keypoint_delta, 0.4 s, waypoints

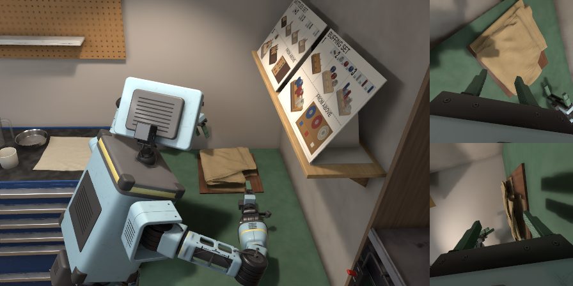R 197 1148 1310, -1 7 100, 0 100 -7, 90. L -20 1038 1615, 38 93 -2, 68 -29 -67, 60. Base. Camera 1241, 2 56 83, 100 -4 0

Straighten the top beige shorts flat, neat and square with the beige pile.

R500500500500500500500500501 L461562520528480543527494475 B500500500
